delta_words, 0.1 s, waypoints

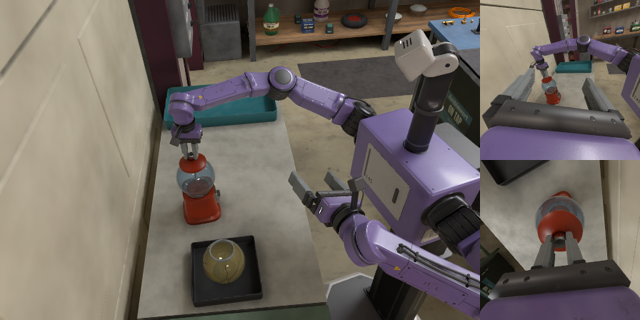R -228 919 1012, 0 100 0, -100 0 10, 25. L 128 663 628, -39 7 92, 86 38 34, 94. Base. Camera 1222, -4 69 73, 100 6 0

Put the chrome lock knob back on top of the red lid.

R left 1 down 1 away 1 cw 45 close 10 L left 1 down 1 away 1 B501500500
